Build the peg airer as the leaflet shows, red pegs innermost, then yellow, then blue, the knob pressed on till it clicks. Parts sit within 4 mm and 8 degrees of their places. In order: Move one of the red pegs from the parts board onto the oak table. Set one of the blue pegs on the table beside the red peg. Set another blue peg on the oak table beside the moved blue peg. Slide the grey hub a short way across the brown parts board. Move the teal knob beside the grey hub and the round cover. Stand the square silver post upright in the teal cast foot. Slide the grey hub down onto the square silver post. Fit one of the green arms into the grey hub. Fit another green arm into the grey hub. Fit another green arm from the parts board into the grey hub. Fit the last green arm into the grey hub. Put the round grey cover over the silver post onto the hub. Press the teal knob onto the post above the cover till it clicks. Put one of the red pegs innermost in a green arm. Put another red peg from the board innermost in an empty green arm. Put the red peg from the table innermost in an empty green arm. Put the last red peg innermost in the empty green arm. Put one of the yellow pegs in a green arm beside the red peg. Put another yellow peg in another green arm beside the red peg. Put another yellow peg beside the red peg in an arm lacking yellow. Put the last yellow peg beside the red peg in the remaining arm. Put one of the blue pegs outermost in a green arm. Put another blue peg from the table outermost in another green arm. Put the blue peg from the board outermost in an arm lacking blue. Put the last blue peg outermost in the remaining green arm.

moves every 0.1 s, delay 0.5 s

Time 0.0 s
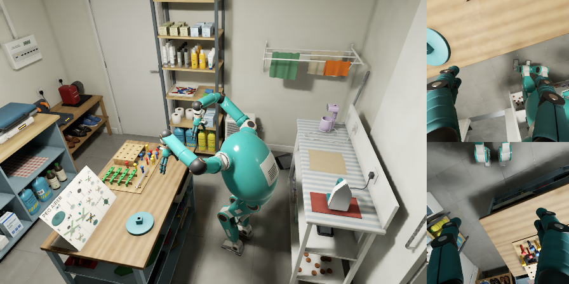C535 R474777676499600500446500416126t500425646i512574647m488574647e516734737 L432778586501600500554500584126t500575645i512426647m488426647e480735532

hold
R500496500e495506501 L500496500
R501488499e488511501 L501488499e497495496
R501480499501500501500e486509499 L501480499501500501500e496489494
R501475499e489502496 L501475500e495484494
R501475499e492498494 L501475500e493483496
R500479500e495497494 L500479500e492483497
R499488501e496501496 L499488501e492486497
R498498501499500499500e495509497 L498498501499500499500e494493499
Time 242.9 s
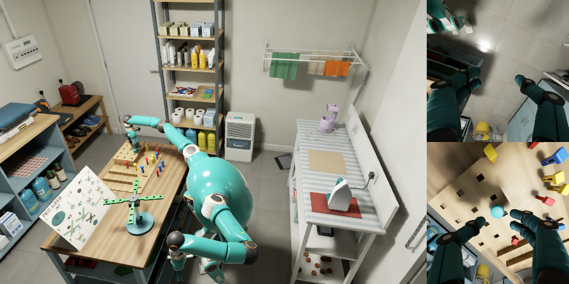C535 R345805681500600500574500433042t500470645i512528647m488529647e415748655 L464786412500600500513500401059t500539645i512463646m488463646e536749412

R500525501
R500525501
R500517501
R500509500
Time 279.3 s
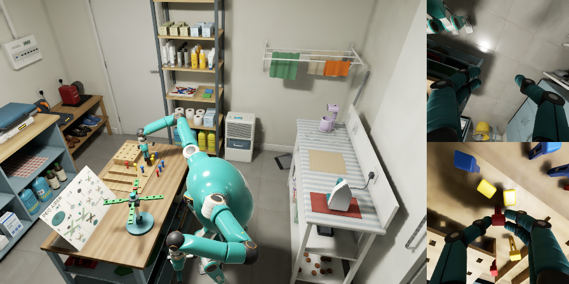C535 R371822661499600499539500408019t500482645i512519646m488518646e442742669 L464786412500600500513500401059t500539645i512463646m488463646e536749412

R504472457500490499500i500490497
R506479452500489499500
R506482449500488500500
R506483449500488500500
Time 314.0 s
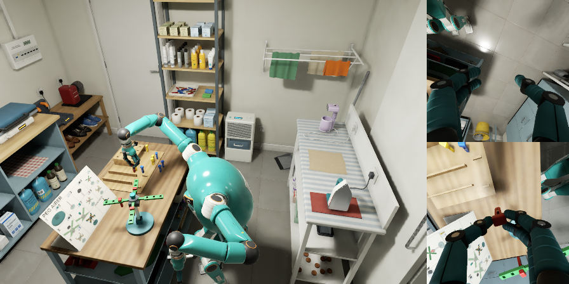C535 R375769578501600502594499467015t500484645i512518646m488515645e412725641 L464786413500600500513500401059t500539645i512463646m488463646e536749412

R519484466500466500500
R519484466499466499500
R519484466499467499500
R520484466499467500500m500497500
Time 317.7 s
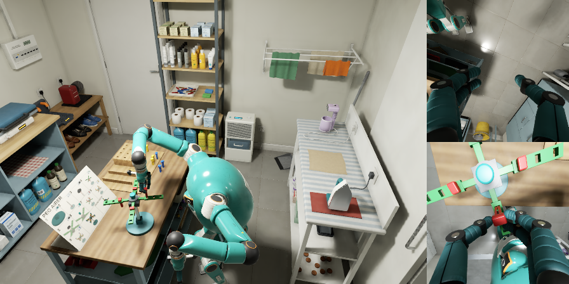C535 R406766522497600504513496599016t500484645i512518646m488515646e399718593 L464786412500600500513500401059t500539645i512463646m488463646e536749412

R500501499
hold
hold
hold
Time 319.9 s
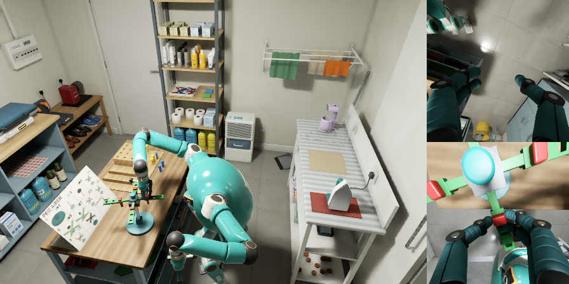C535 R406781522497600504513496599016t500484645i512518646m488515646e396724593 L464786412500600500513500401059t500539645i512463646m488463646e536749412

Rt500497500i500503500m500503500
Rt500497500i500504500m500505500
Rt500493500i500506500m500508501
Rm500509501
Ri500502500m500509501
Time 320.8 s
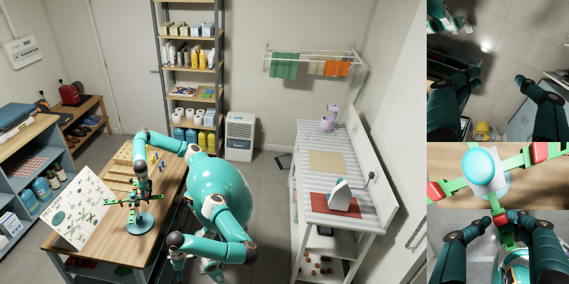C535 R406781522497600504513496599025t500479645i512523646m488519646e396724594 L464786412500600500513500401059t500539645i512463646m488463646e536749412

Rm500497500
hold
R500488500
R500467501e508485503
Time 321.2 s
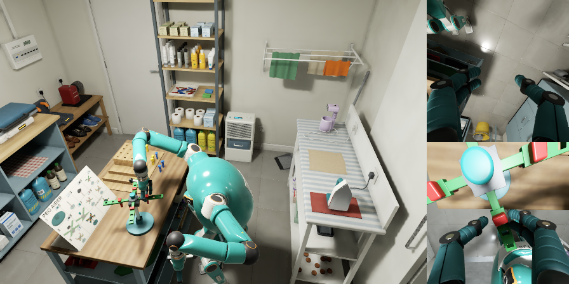C535 R406781522497600504513496599035t500475645i512525646m488528647e396724594 L464786412500600500513500401059t500539645i512463646m488463646e536749412

R497462512e510482514
R493476530
R489496544
R487507549499500499500
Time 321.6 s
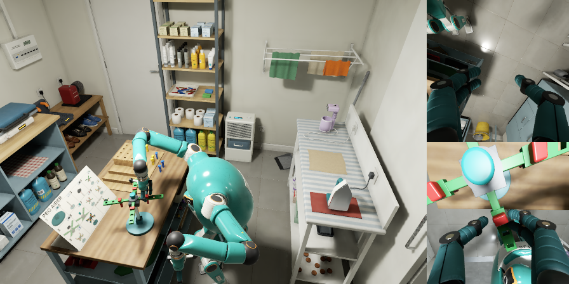C535 R406780522497600504513496599033t500474645i512525646m488525646e396724594 L464786412500600500513500401059t500539645i512463646m488463646e536749412

R487512550
R488512550
R488512549e513512550
R488513550e517512548
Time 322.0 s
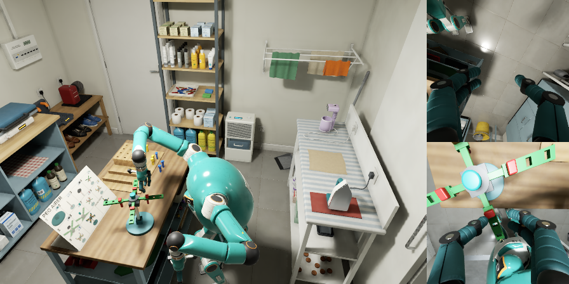C535 R404768531497600504513497599033t500474645i512525646m488525646e399719600 L464787412500600500513500401059t500539645i512463646m488463646e536749411

R488513549e520513547
R487513550500500499500
R487512549
R488512549
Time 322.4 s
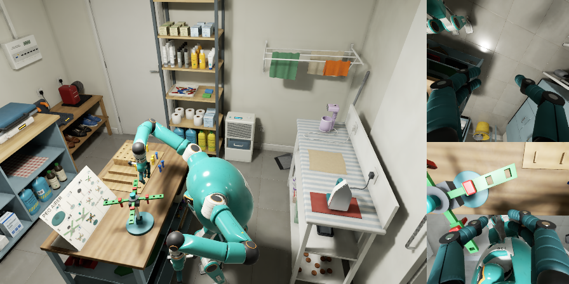C535 R399773552498600503513498599033t500474645i512525646m488525646e400725622 L464786412500600500513500401059t500539645i512463646m488463646e536749412

R488513549
R488513549500499500500
R487513549
R487512550500500500500
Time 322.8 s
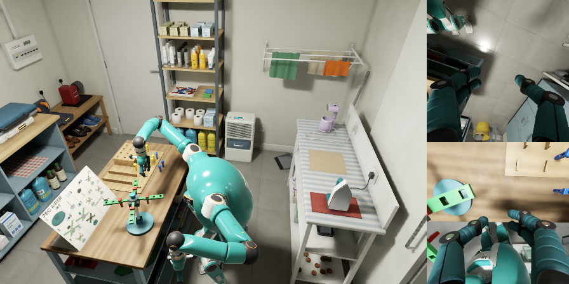C535 R394779574498600502513498599033t500474645i512525646m488525646e410731642 L464786412500600500513500401059t500539645i512463646m488463646e536749412

R487512549
R488513549
R488513549500500500500
R488512549
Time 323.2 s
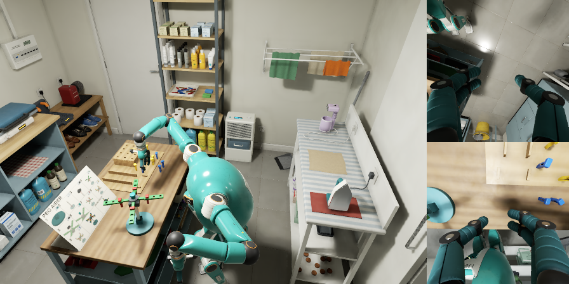C535 R389784595499600502512498599033t500474645i512525646m488525646e423737657 L464786412500600500513500401059t500539645i512463646m488463646e536749412

R487513549500500500500e519505509
R487513549
R487512549
R488513549500500500500
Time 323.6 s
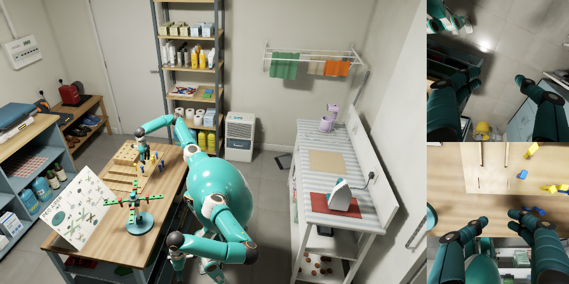C535 R383790617499600502512499599033t500474645i512525646m488525646e436740666 L464786412500600500513500401059t500539645i512463646m488463646e536749412

R488513549
R488513550
R487512550500500500500
R487512549
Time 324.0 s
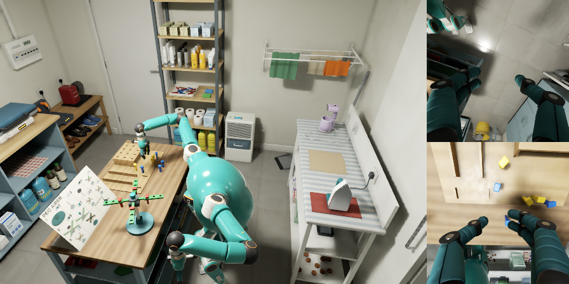C535 R378795638499600501512499599033t500474645i512525646m488525646e445741670 L464786412500600500513500401059t500539645i512463646m488463646e536748412

R487513549
R488513549
R487513549
R487512549
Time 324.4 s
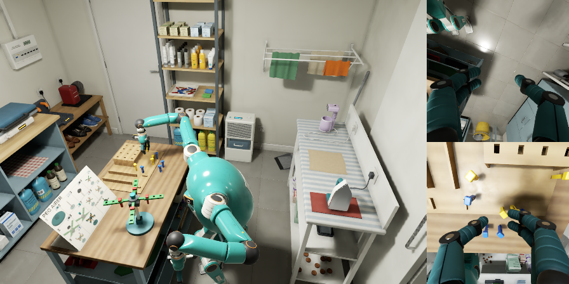C535 R373801660500600500512500599033t500474645i512525646m488525646e447741671 L464786412500600500513500401059t500539645i512463646m488463646e536748412

R488512547500500500500
R489511543
R491508534
R495504518
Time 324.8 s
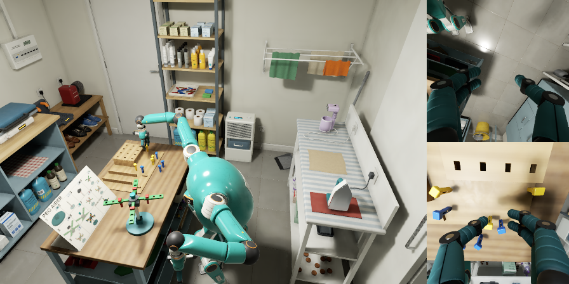C535 R368806681500600500512500599033t500474645i512525646m488525646e442742669 L464786412500600500513500401059t500539645i512463646m488463646e536748412

hold
hold
hold
hold
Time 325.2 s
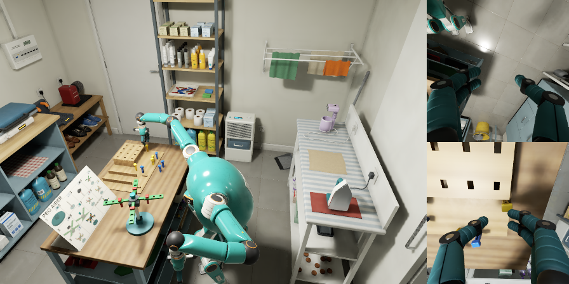C535 R363811700500600499512501599033t500474645i512525646m488525646e429746665 L464786413500600500513500401059t500539645i512463646m488463646e536748412

hold
hold
R500513502
R499525503500501500500
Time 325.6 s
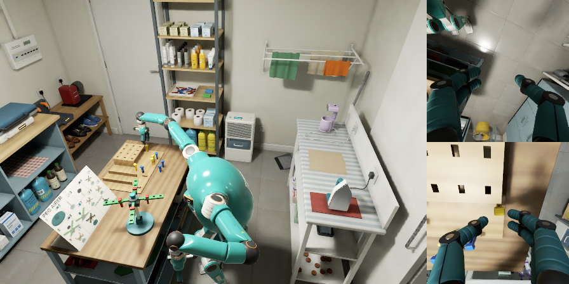C535 R363812703500600500512500599033t500474645i512525646m488525646e425748663 L464786412500600500513500401059t500539645i512463646m488463646e536748412

R499526502
R500518501
R500509500
hold
hold
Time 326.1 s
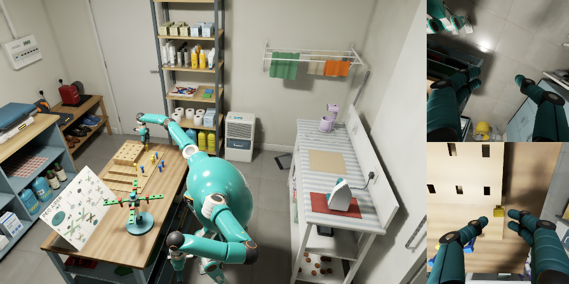C535 R363816704500600500512500599033t500474645i512525646m488525646e425749663 L464786412500600500513500401059t500539645i512463646m488463646e536748412

hold
hold
Rt500505500i500495500m500495500
hold
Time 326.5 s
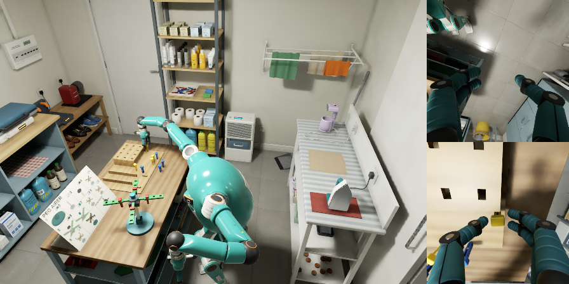C535 R362822704500600500513500599033t500474645i512525646m488525646e423752662 L464786412500600500513500401059t500539645i512463646m488463646e536748412

hold
Rt500505500i500495500m500495500
Rt500504500i500495500m500495500
Rt500501500i500499500m500499500
Rt500504498i500497499m500497499
Rt500509496i500494497m500494497
Rt500512495i500491497m500491497
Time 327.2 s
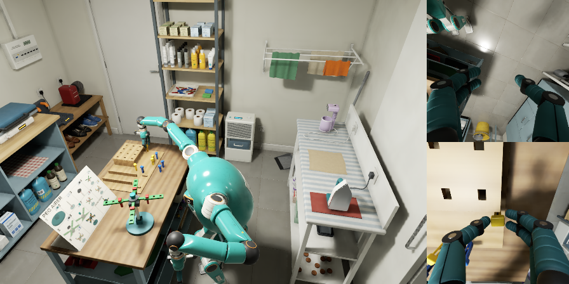C535 R362822704500600500513500599025t500479645i512521646m488521646e423752662 L464786412500600500513500401059t500539645i512463646m488463646e536748412

Ri500492497m500491497
R500488500t500510497i500495499m500489497
R500466499i500498500m500488496
R502453492m500487496
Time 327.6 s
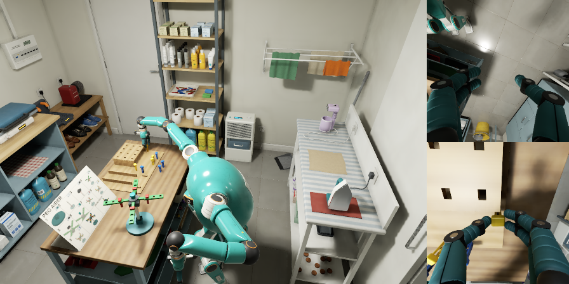C535 R362822704500600500513500599021t500480645i512518647m488519647e423752662 L464786412500600500513500401059t500539645i512463646m488463646e536748412

R507454480t500510497
R511465468500499500500
R513478458500498500500
R514486452500497500500t500508497i500499500m500489497e533496512
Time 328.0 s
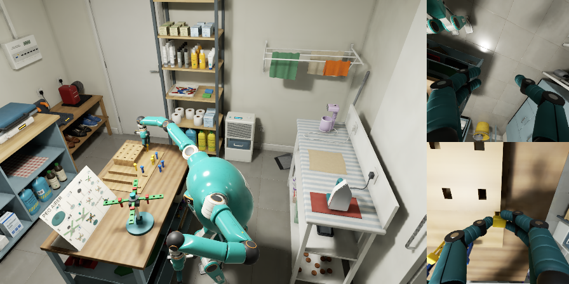C535 R362820704500600500513500599014t500484644i512512644m488519646e423751662 L464786413500600500513500401059t500539645i512463646m488463646e536748412

R515488449t500506497i500500501m500490497e528500510
R516489449499498500500t500506498
R516488449499498500500t500505498i500501500m500491497
R516489448499497499500
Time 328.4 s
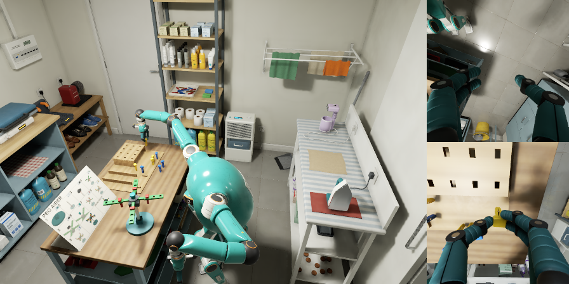C535 R365802696499600500513500599014t500485644i512512645m488519647e433743666 L464786412500600500513500401059t500539645i512463646m488463646e536748412

R516489447t500504499
R516489448499498499500m500490497
R516488449499497500500m500489496
R515488449t500505498
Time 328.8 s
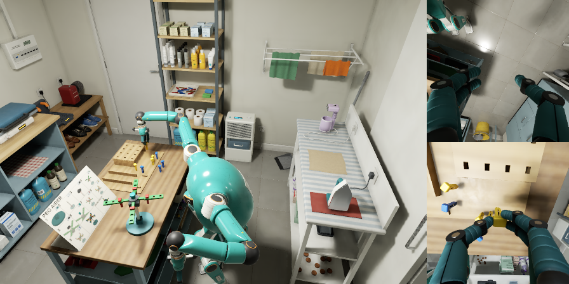C535 R371796675498600501509499600014t500485644i512513646m488520647e446742670 L464786412499600500513500401059t500539645i512463646m488463646e536749412

R516488448499498499500i500502501m500491497e490501498
R515489448499497499500e486502497
R515488448
R516488450499498500500
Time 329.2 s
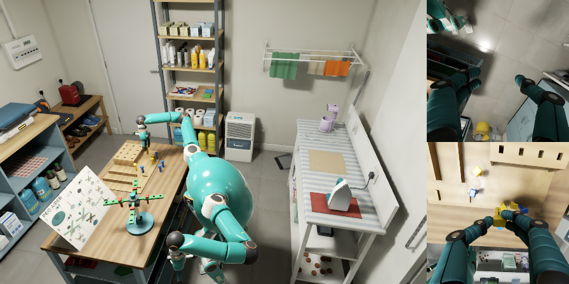C535 R378791653498600501506499600015t500484645i512513645m488519647e450741671 L464786412500600500513500401059t500539645i512463646m488463646e536749412

R516487449499497500500
R516488448
R515488448499498499500i500499500m500490497
R515488449500498500500
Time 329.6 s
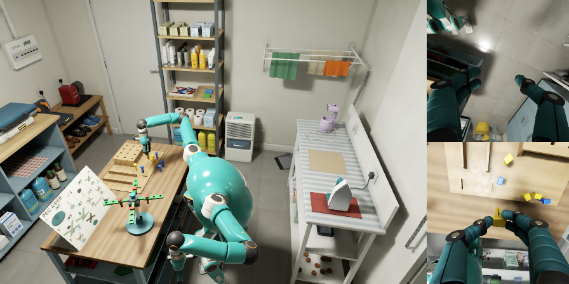C535 R384786631498600501502499600015t500484645i512514646m488519647e447741670 L464786412500600500513500401059t500539645i512463646m488463646e536749412

R516488449500498500500
R516488450499498500500e468485471
R516488449499497500500
R515487449i500501500m500491497
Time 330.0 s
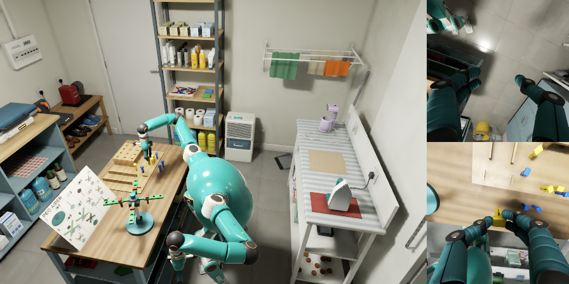C535 R391780609498600500499500600016t500484645i512514646m488519647e436739666 L464786413500600500513500401059t500539645i512463646m488463646e536749412

R515488448499498500500
R516488448499498500500e474483456
R516488449500498500500e479480451
R516488449500497500500e483481450
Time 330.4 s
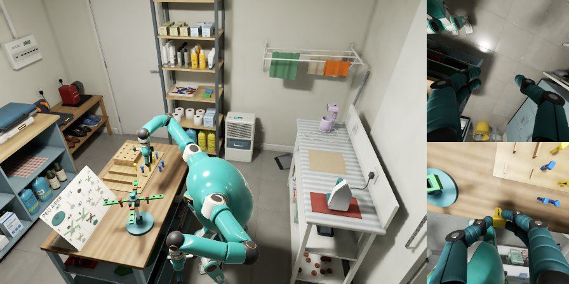C535 R397775586497600500496500600016t500483645i512514646m488518647e421734655 L464786412500600500513500401059t500539645i512463646m488463646e536749412

R515488449
R515488450499498500500
R516487449499498500500
R515493453499498501500
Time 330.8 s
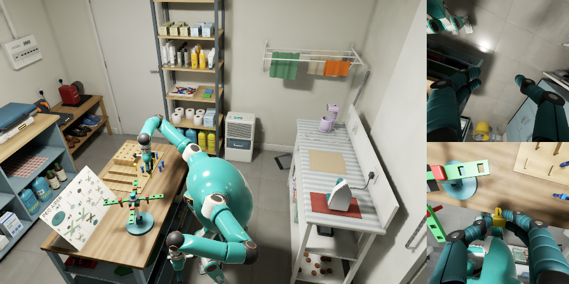C535 R404770564497600500493500600016t500483645i512514646m488518647e408727637 L464786412500600500513500401059t500539645i512463646m488463646e536749412

R512504461500498501500e499493461
R508510474e500497474
R504507488499499500500
R501503497
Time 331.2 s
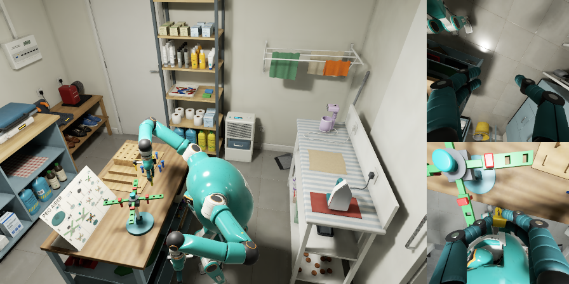C535 R410765542497600500489500599016t500483645i512514646m488518647e402719615 L464786412500600500513500401059t500539645i512463646m488463646e536749411

hold
hold
hold
hold
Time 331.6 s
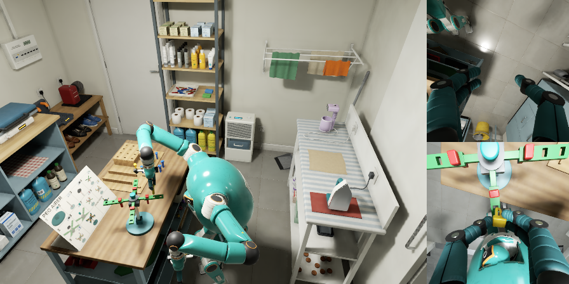C535 R415765525496600500487499599016t500483645i512514646m488518647e401716597 L464786412500600500513500401059t500539645i512463646m488463646e536749412

hold
R499501500501495500500
R499502500502489499500
R498503499503487499500
R498502499503488500500
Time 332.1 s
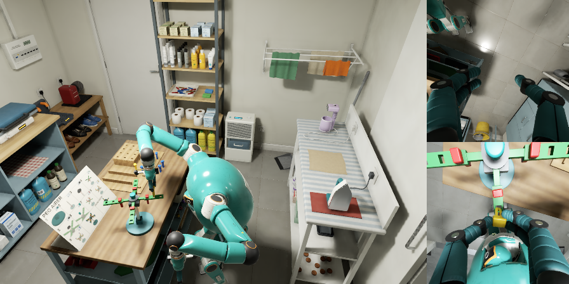C535 R416765524496600499486500599016t500483645i512514646m488518647e401716597 L464786412500600500513500401059t500539645i512463646m488463646e536749412

R499501499502492500500
hold
hold
Rm500490496
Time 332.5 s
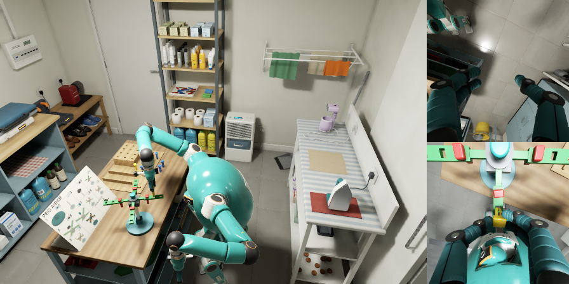C535 R415766524497600501476499597016t500483645i512514646m488518647e400717596 L464786412500600500513500401059t500539645i512463646m488463646e536749412

hold
hold
Rt500506498
Rt500507497
hold
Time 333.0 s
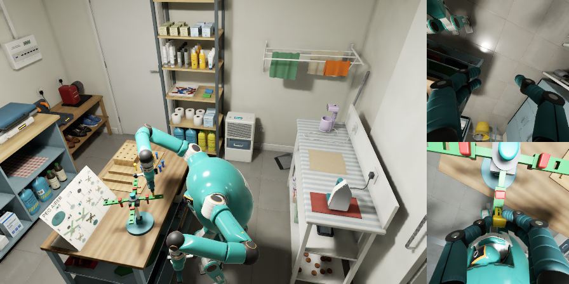C535 R415766524497600503467496594016t500483645i512514646m488518647e399718594 L464786412500600500513500401059t500539645i512463646m488463646e536749412

Rm500489496
Ri500499500
R501501500499500500500t500508497m500488496
R501503500499500501500i500498500
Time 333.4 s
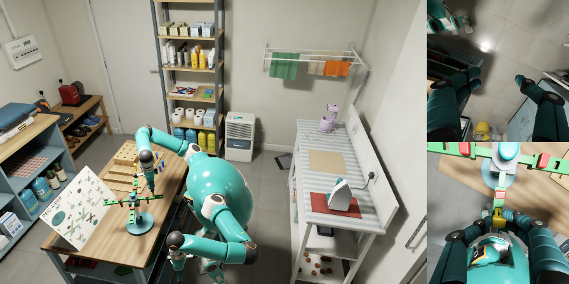C535 R415766524497600503467496594016t500483645i512514646m488518646e399718594 L464786412500600500513500401059t500539645i512463646m488463646e536749412

R501504501
R501505500
R500506500
R500506500
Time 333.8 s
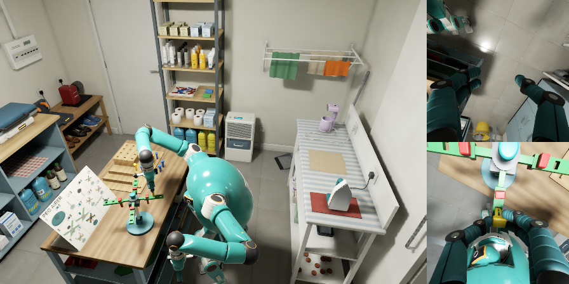C535 R415766524497600503467496594016t500484645i512514646m488518646e399718594 L464786412500600500513500401059t500539645i512463646m488463646e536749412

R500504500t500507498i500501500
R500502500m500489496
R500501500
hold
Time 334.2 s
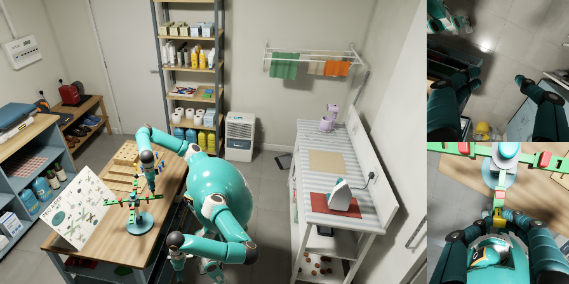C535 R415768524496600502467497594015t500484645i512513646m488518646e399719595 L464786412500600500513500401059t500539645i512463646m488463646e536749412

Rt500506498m500490497
Rm500491497
hold
Rm500490497
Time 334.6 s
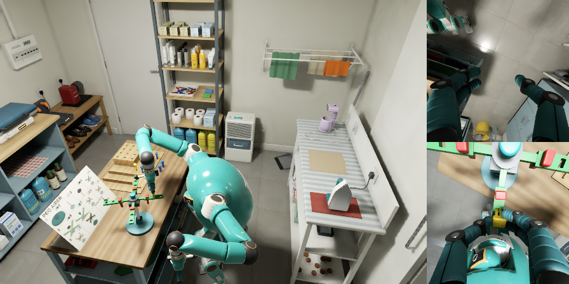C535 R415770524496600502467497594015t500484645i512514646m488518646e398719595 L464786412500600500513500401059t500539645i512463646m488463646e536749412

Ri500501500
hold
R500501500
R500507500
R499513499
R499515498500501500500
R500515498
R500515499500501500500
R500514499500501500500e498503500
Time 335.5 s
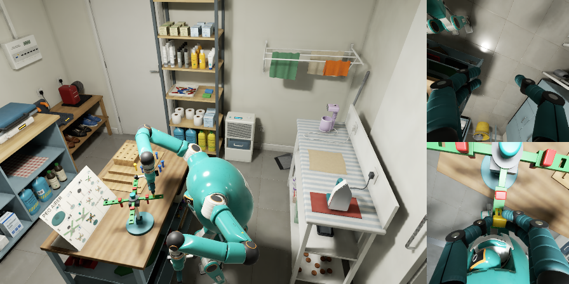C535 R415770524496600502467497594016t500484645i512514646m488519646e398720595 L464786412500600500513500401059t500539645i512463646m488463646e536749412

R500511499500501499500
R500508499500501500500
R500505499
hold
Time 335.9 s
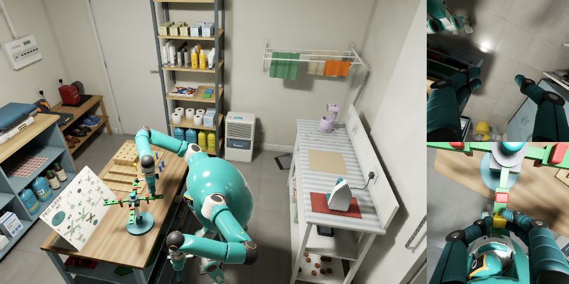C535 R415776524496600502468497595016t500484645i512514646m488519646e397722594 L464786412500600500513500401059t500539645i512463646m488463646e536749412

hold
hold
Rm500489496
hold
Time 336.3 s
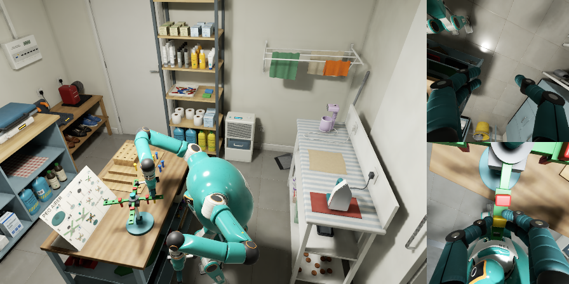C535 R415781523497600502470497595016t500484645i512514646m488519646e396724594 L464786412500600500513500401059t500539645i512463646m488463646e536749412

Rt500505498m500490497
Rt500502499m500496499
Rt500499500m500501500
Rt500498500i500502500m500502500
Rt500497500i500504500m500503500
Rt500496500i500505500m500504500
Rt500493500i500510501m500506500
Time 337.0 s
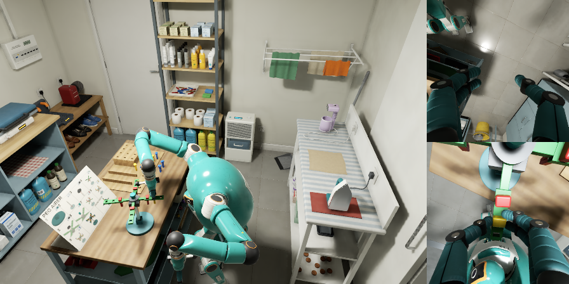C535 R415781523496600502470497595016t500484645i512514646m488518646e396724593 L464786412500600500513500401059t500539645i512463646m488463646e536749412

Ri500511501
Ri500511501
Ri500509501m500501500
Ri500503500m500499500
